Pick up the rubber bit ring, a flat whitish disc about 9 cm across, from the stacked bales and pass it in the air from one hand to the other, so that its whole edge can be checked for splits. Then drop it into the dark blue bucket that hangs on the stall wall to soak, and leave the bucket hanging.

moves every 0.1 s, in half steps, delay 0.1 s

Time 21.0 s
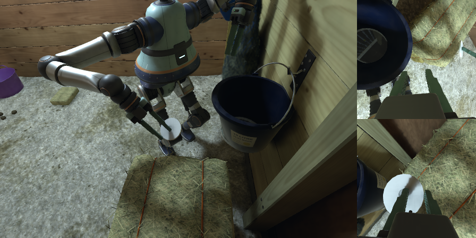C548 R476620341562575477426545450031e374576386 L535586403474586457433451444035e582535494

R580476568513494481500 L450516452483496512500
R581478570513494481500 L453518451483496512500
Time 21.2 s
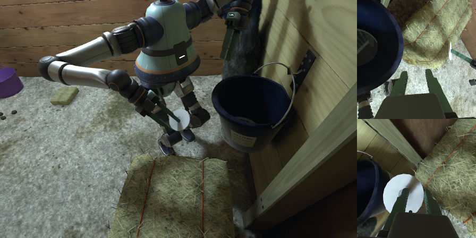C548 R484617348568572482431553451031e376576383 L530587397470582451436445446035e581536491

R580480568513496483500 L456522452483498512500
R578482567511496482500e539484467 L460524453483498510500e488500464
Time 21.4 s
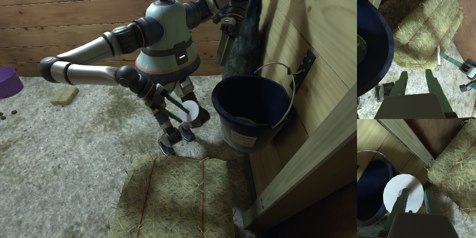C548 R493615356573567487436560453031e379575380 L524590392467577446439439449035e581536488

R566484558510496484500 L469524461485498509500e487496470
R551486544509496488500 L476520471488498507500
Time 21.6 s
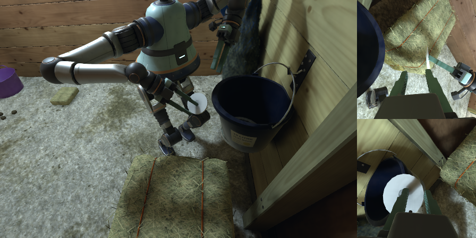C548 R501613363577563490440566454031e383573376 L520592387465573441442434453035e580537483

R535494532506498491500 L485516480492498506500
R522496520503500495500 L493512488
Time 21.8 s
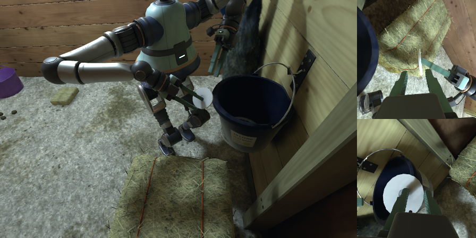C548 R506612367579561493443569455031e387572373 L518594384463569438444430455035e578536481

R508498508 L498504493498500501500
hold
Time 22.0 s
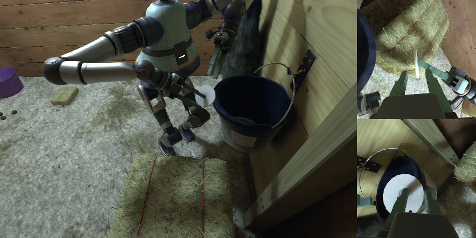C548 R508612369580559494444571456031e389572372 L517595383463569437445429455035e578537479

R500500500
hold
L500502500500500500495
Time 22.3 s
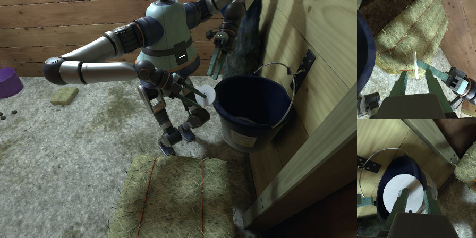C548 R508612369580559494444571456031e389572372 L517595383463568437445429456035e578537479

L496512493
L490524483500500500493
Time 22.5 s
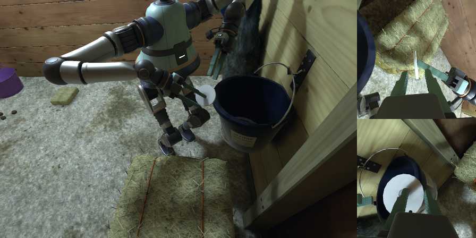C548 R508611369580559494444571456031e389572372 L517596383463568437445429456030e578537479

L484532473
L481534468500500500496
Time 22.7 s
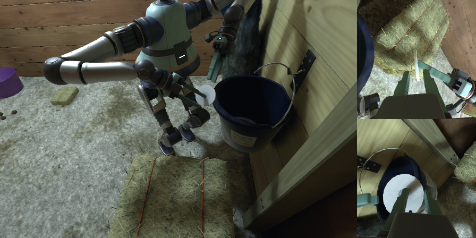C548 R508612369580559494444570456031e389572372 L516599381463568437445429456026e577537477

L485528476
L492518483
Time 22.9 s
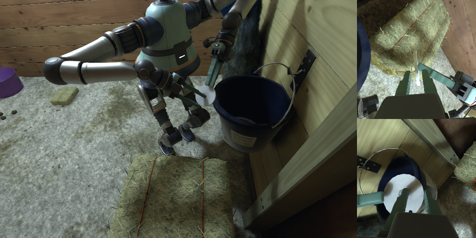C548 R508612369580559494444570456031e389572372 L514603377463568437445429456022e575538472

R500500500 L496508493
L499502498
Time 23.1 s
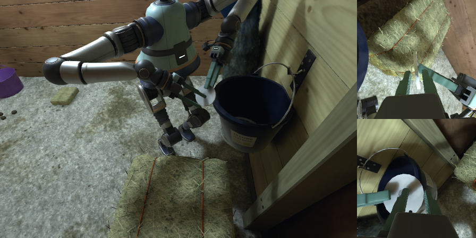C548 R508612369580559494444570456031e389572372 L513604376463568437445429456022e574539470

hold
L502500500500500500478
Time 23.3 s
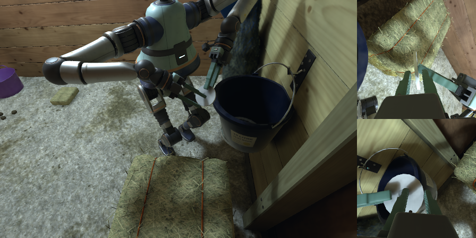C548 R508612369580559494444571456031e389572372 L513604376463568437445429456022e574539469

hold
L500500500
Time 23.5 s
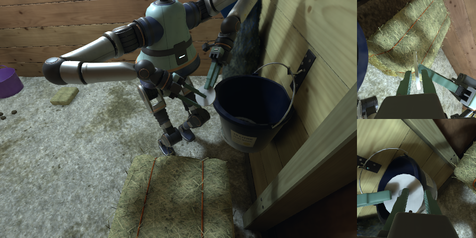C548 R508612369580559494444571456031e389572372 L513604376463568437445429456015e574539469

hold
hold
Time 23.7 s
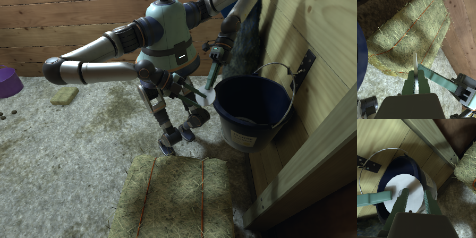C548 R508612369580559493444570456031e389572372 L513604376462568437445429456006e574539469

hold
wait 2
R500500500500498500511
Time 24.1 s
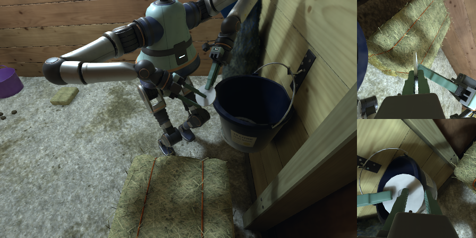C548 R508612369580559493444571456032e389572372 L513604376462568437445429456005e574539469

hold
L500500500500500498500
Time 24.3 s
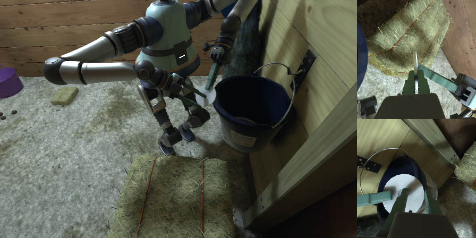C548 R508612369580559494445571456032e389572372 L513604376462568437446429456005e574539470

hold
hold
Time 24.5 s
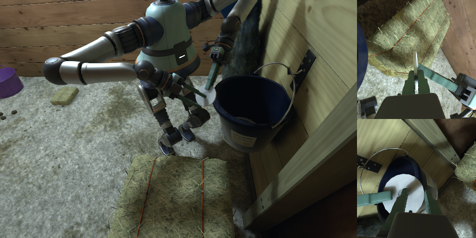C548 R508612369581559494445571456032e389572372 L513604376462568437445429456005e574539470

hold
hold
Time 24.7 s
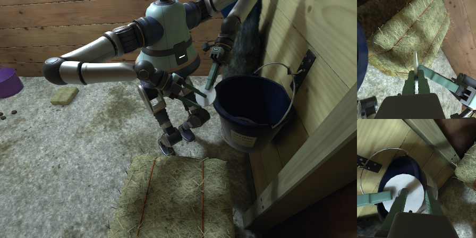C548 R508612369581559494445571456040e389572372 L513604376463568437445429456005e574539470

hold
R494496500
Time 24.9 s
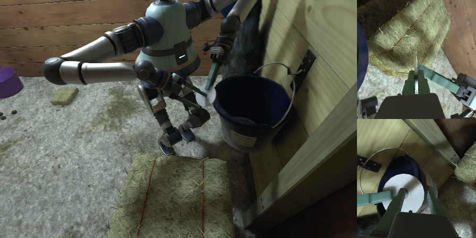C548 R508612369580559494445571456043e389572372 L513604376463568437445429456005e573539469

R485488500
R473480501 L501496502
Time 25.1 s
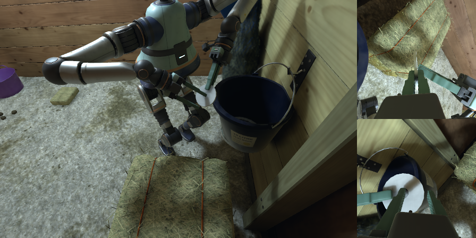C548 R507611369580559494445571456043e388572372 L513604376463568437445429456005e573538469

R462472503 L508490510
R458466504500500500513 L524484520502500499500
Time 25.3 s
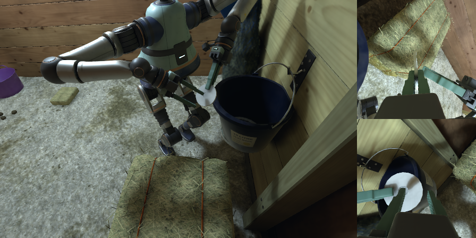C548 R504609369580559494445571456043e386572374 L513604376463568437445429456005e574538470

R458468504 L545482534509504496500
R464472503500500500523 L565486543514506493500e543526550
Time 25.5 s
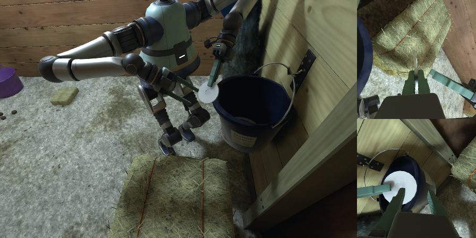C548 R499605370580559494445571456049e381573378 L517602379464569438444430455005e576539472

R471480501 L582492550517508492500e542528556
R481486501500500500517 L589504549518508492500e535530550
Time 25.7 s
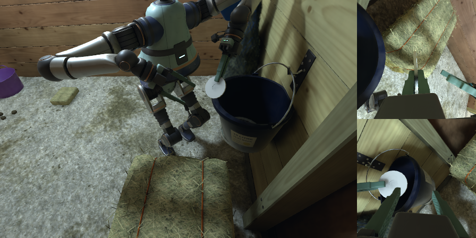C548 R495602370580559494445571456067e377574382 L525600384464574443441435452005e581542478

R489492501 L592518546518508492500e529530542
L591532541518508492500e521526532
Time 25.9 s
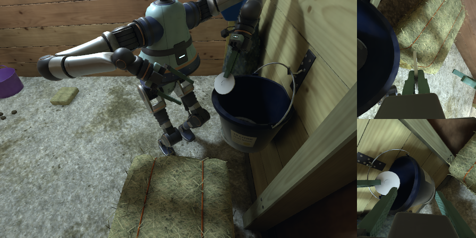C548 R493601370580559494445571456080e376575384 L535601389465579449438440450005e585545484

R498498500 L588546537519508490500
L580562533519508490500
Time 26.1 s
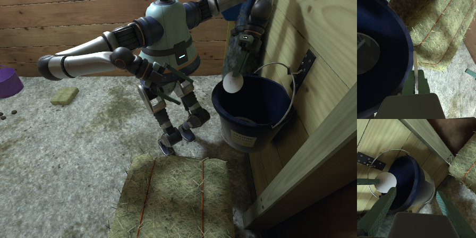C548 R493601370580559494445570456080e375575384 L545605394465583456435445448005e587548488

L569574528519508490500
L558588523519508490500
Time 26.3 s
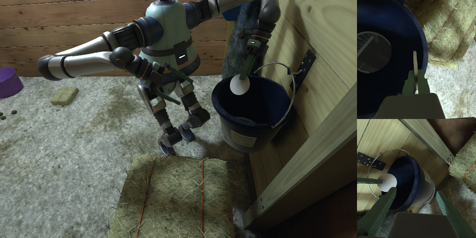C548 R493600370580559494445571456080e375575384 L553612397467587463431451446005e589552489

L544594515519506490500e501528473
L532602512519506490500e497530462
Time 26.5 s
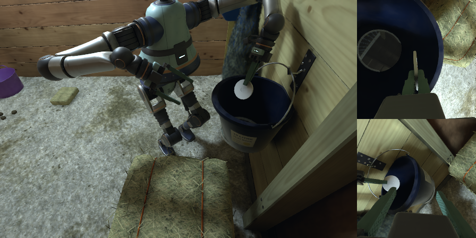C548 R493600370580559494444571456080e375575384 L559622399469590470428457445005e590555488

L519600507518508492500e492528457
L511604505517508492500
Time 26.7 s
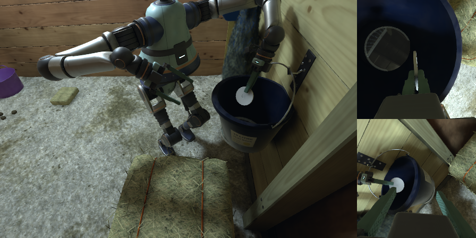C548 R493600370580559494444571456080e375575384 L562633400471593478426464444005e589559484

L505606503517506492500
L500604500512504493500
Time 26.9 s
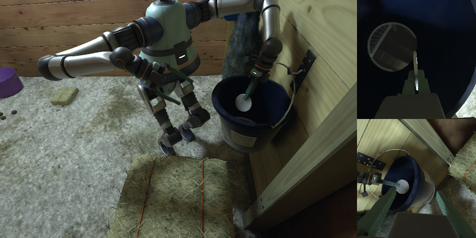C548 R493601370580559494444570456080e375575384 L563645401473595485423469444005e588563478

L495602497
L493592496e490546475
